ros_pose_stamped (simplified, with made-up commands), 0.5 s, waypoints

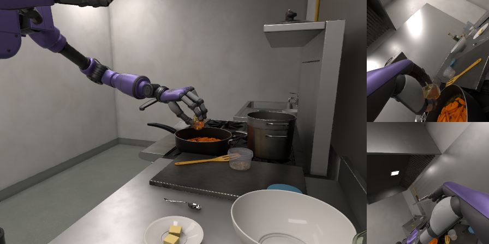R 682 -41 1520, -19 96 -21, 87 27 42, 168, tips 26 -19 216, 37 182 218, 7 183 219, -22 184 213, -49 181 180. L 836 592 1082, 69 1 -72, -64 46 -61, 54, tips 27 -40 218, 42 -122 219, 11 -120 219, -18 -75 98, -39 -73 89. Camera 1209 -589 1348, -35 91 -22, 94 35 -1
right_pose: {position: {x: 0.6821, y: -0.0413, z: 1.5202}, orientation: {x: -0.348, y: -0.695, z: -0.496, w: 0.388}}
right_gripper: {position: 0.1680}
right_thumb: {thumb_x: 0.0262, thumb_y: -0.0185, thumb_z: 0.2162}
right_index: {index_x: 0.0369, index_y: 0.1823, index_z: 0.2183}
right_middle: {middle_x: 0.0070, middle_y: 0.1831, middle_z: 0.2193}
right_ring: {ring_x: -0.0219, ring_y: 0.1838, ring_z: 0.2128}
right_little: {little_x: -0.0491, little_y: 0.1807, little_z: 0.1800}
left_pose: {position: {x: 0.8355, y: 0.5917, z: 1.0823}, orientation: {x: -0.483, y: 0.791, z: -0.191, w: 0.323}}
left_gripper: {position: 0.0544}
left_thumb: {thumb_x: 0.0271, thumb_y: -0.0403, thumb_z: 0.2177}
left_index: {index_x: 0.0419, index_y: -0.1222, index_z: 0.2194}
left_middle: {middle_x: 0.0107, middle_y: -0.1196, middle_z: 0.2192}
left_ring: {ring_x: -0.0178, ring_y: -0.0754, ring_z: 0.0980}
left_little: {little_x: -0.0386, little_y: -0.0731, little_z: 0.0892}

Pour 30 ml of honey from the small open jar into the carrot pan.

right_pose: {position: {x: 0.6826, y: -0.0415, z: 1.5207}, orientation: {x: -0.348, y: -0.695, z: -0.495, w: 0.389}}
right_thumb: {thumb_x: 0.0261, thumb_y: -0.0185, thumb_z: 0.2162}
left_pose: {position: {x: 0.8348, y: 0.5973, z: 1.0815}, orientation: {x: -0.518, y: 0.756, z: -0.298, w: 0.267}}
left_gripper: {position: 0.0400}
left_thumb: {thumb_x: 0.0282, thumb_y: -0.0672, thumb_z: 0.2117}
left_index: {index_x: 0.0396, index_y: -0.1098, index_z: 0.2172}
left_middle: {middle_x: 0.0108, middle_y: -0.1074, middle_z: 0.2153}
left_ring: {ring_x: -0.0175, ring_y: -0.0754, ring_z: 0.0980}
left_little: {little_x: -0.0374, little_y: -0.0725, little_z: 0.0892}
